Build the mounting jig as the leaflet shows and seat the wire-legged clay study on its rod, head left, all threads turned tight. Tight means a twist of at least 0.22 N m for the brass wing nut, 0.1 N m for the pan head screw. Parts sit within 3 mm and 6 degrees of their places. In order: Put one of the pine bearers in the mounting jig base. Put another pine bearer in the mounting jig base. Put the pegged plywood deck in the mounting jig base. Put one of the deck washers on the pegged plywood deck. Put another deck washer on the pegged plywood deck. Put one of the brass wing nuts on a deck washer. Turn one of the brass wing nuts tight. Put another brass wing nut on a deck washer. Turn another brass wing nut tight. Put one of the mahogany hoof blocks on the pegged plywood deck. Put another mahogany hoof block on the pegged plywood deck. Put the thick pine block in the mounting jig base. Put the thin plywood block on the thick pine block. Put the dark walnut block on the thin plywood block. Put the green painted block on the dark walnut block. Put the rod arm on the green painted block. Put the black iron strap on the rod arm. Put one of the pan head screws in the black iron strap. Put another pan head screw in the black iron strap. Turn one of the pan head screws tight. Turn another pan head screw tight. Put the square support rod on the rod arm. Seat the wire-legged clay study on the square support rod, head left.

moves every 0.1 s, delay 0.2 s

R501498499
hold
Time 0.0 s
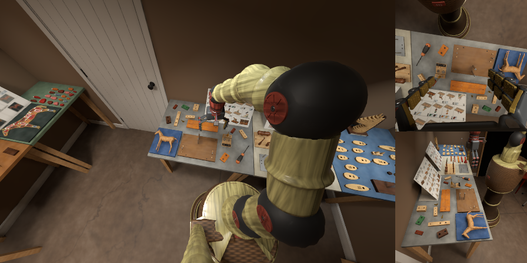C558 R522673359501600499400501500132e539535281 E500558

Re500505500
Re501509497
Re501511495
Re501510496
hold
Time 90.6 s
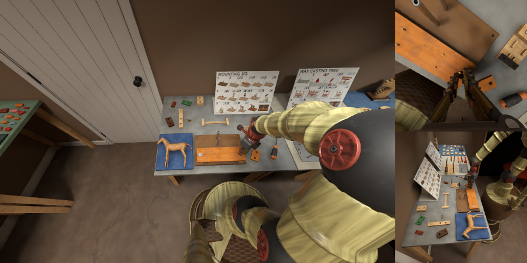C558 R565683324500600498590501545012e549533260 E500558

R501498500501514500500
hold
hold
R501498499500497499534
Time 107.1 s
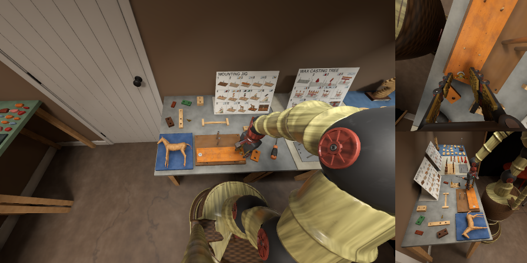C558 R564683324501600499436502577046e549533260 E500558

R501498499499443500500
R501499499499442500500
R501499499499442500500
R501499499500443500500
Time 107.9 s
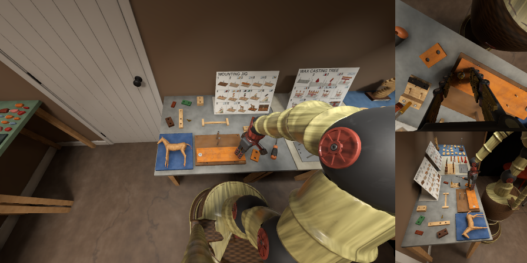C558 R565683324500600499429500430046e549533260 E500558

R500499499500443500500
R500498499500443500500
R501498499499443500500
R501499500499442500461
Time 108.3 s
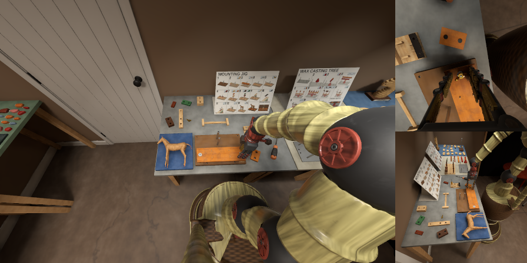C558 R564683324501600499513499401046e549533260 E500558

R501499499500442500500
R500499499500446500500
R500498498500466500500
R500498499500487500500
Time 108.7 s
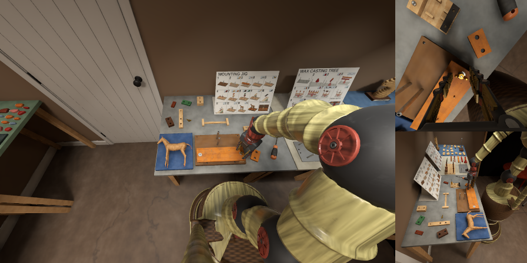C558 R565683324501600499576499435046e549533260 E500558

hold
hold
hold
R500499501
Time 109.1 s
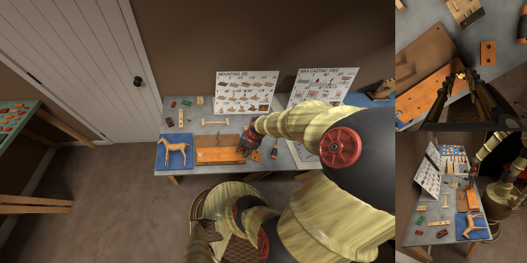C558 R565683324501600499588499452026e549533260 E500558

hold
hold
R501499499500523500500
R501499499500545500500
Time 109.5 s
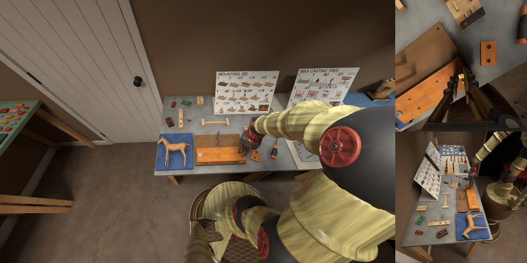C558 R565683324501600499587499451012e549533260 E500558

R501499499501556500504
R501499499501557500500
R501499498500557500500
R501499498500557500500
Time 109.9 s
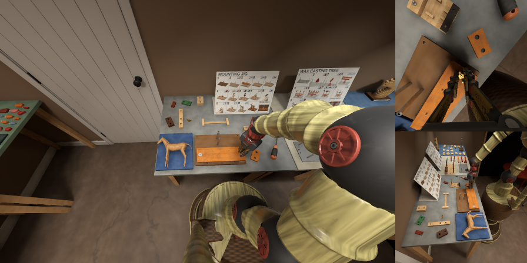C558 R565683324501600499544499410012e549533260 E500558

R500499498500557500500
R500499498500557500500
R500499498500557500500
R500499498500557500500
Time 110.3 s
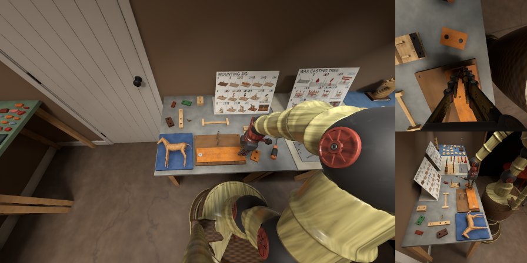C558 R565683324501600499464499407012e549533260 E500558

R500499498500557500500
R500499498500555500500
R500499499500543501500
R500499499500530501500
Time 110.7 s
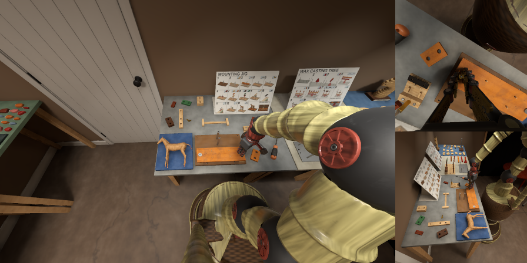C558 R565683324501600499408501461012e549533260 E500558

R501499499500499500500
hold
hold
hold
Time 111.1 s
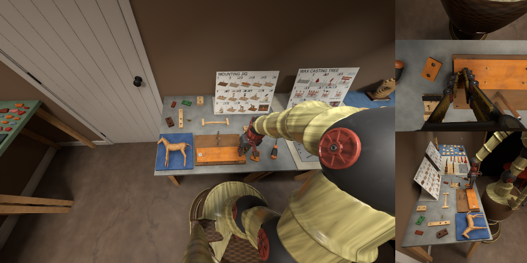C558 R565683324502600499402502482012e549533260 E500558

hold
R500499499500500500518
hold
hold
R500498499
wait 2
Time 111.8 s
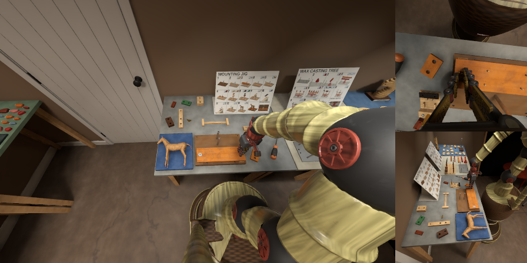C558 R565683324502600499402502481014e549533260 E500558

hold
R501499499
hold
hold
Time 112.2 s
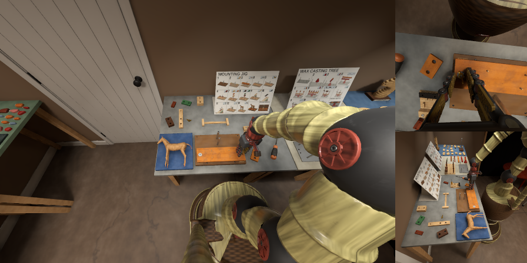C558 R565683324502600499402502481030e549533260 E500558

R500490499
R500479500
R496464503500498500500
R491456507500496500500
R480457517500492501500
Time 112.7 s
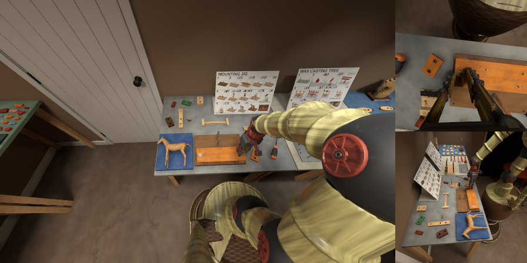C558 R564676325502600499402502480030e548531254 E500558

R469466526500488501500
R461479533499484501500
R457491536499482501500
R455499537500482501500
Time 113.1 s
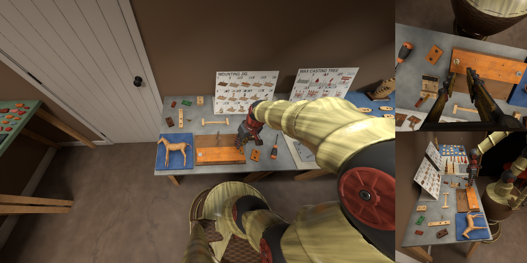C558 R555662333502600500405502468030e546529252 E500558

R455504537501482501500
R456507536501482502500
R457510536500483502500
R457512536500483502500
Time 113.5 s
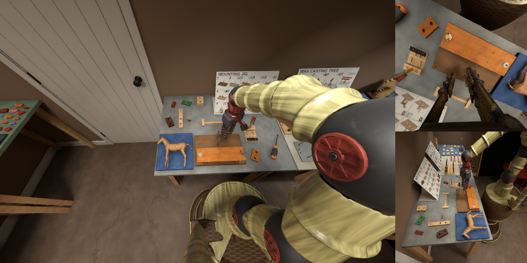C558 R537662348503600499416502445030e544531266 E500558

R457513536501482501500
R457513536501482501500
R457512536501482502500
R457513536501482502500
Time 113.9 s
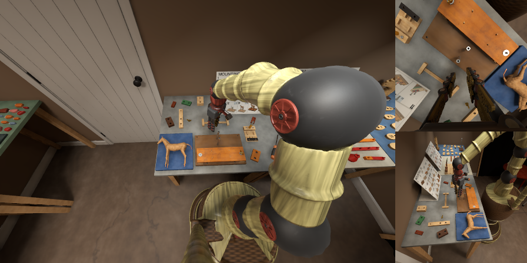C559 R519668363502600499432501427030e537536283 E500558

R457513536501483502500
R457514535501483501500
R458515535501483501500
R461518533501484501500
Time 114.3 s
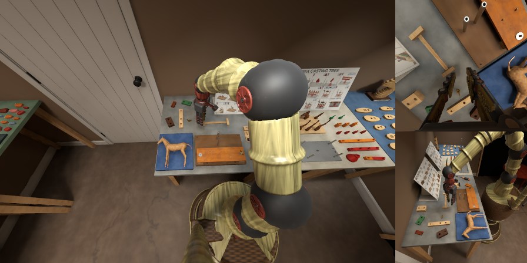C559 R499674380501600499455500411030e528544298 E500558

R465520529501486502500
R476520520501490502500
R488516510502494501500
R496510503502497501500
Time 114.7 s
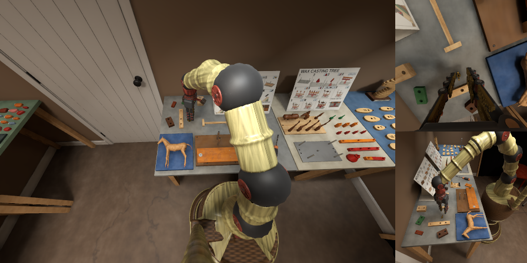C559 R485682391500600499473499404030e520555310 E500558

R499504500
R500500500
hold
hold
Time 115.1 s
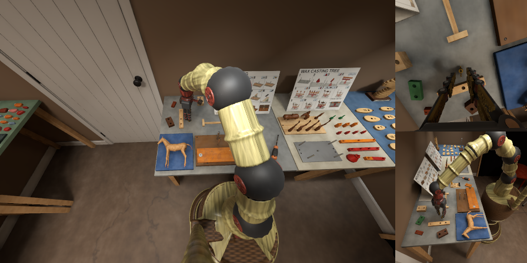C559 R484685393500600500475500403030e519556312 E500558

hold
R501504499
R502510499
R502517499
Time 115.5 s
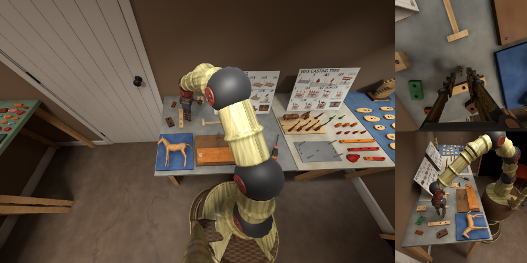C559 R484685393500600500475500403030e519557312 E500558

R501519500500499500500
R501518499
R501513499
hold
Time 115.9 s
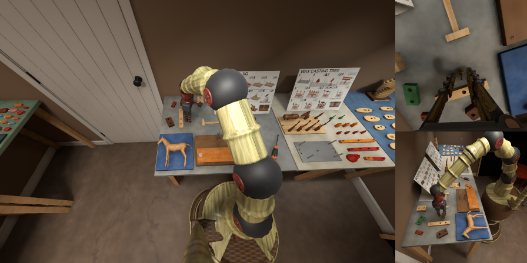C559 R484694393500600500476500403030e517560315 E500558

R501501498
R501499499500500500477
R501499499
hold
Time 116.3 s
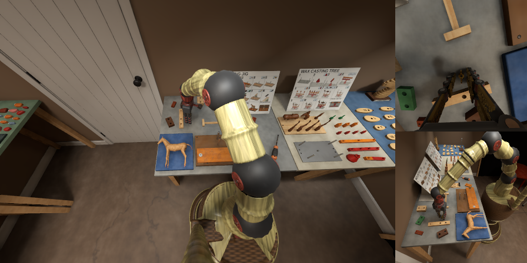C559 R484696393500600500476500403030e517561316 E500558

hold
hold
hold
hold
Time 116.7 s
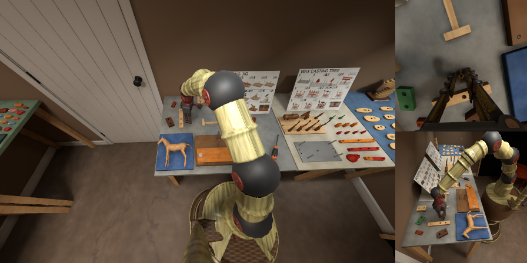C559 R484696393500600500476500403013e517561316 E500558

hold
hold
hold
hold
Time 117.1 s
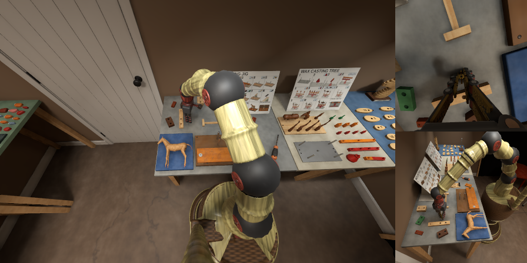C559 R484696393500600500476500403012e517561316 E500558

R501498499500500500504
hold
hold
hold
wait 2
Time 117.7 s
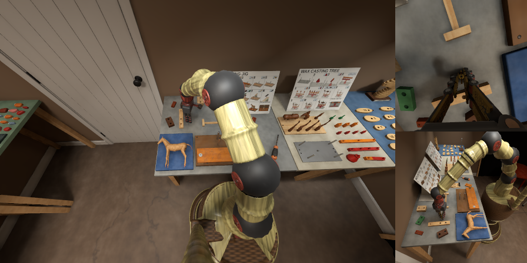C559 R484696393500600500476500403012e517561316 E500558

hold
R501490497
R502481493
R505474478500498500500
R509474461500496500500
R511478449500494500500
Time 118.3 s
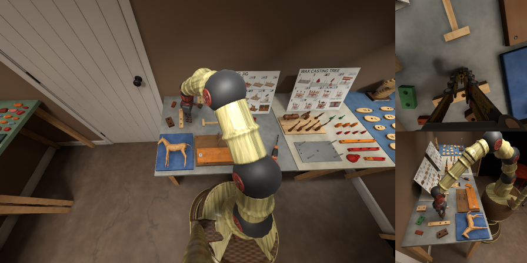C559 R485690389500600500477500403012e519557311 E500558

R512483445499494500500
R513488443499494500500
R513490443498494500500
R513489442498493499500
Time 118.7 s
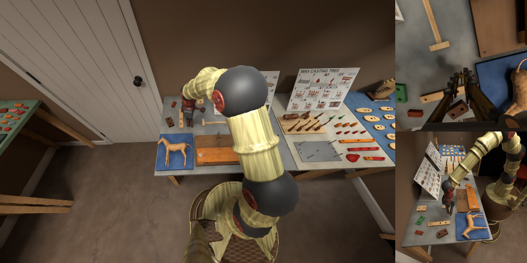C559 R488683371500600501484501401012e524545295 E500558

R513488442499493499500
R513489442499494500500
R513489443498494500500
R513490445498494500500
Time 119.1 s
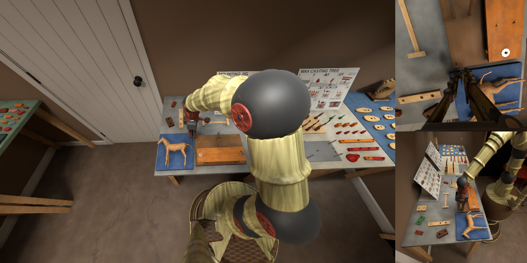C559 R493679347500600501494501400012e530537277 E500558

R511492449499494500500
R509498462499496500500
R505503476
R502504490498499499500
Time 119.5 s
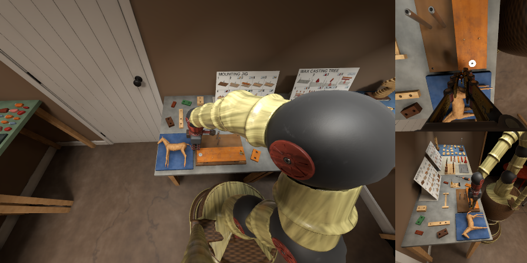C558 R498676325500600500502500400012e537533262 E500558

R501502496
hold
hold
R502498498
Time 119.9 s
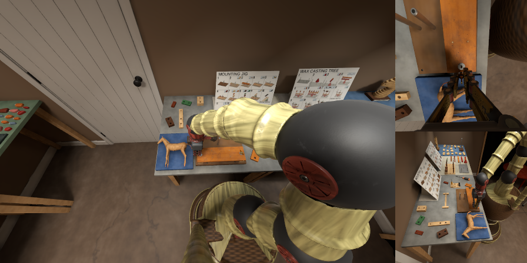C558 R499678322501600498503498400012e537533262 E500558

hold
hold
R503499499
R505500499
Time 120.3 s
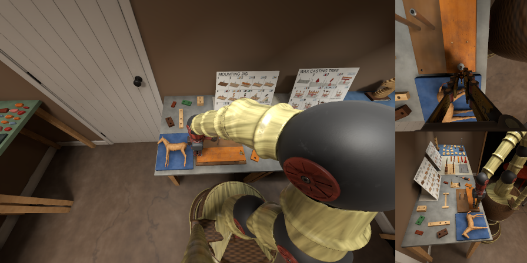C558 R499678322501600499503499400012e537533262 E500558

R506500499
R506499499
R506499499
R506500500
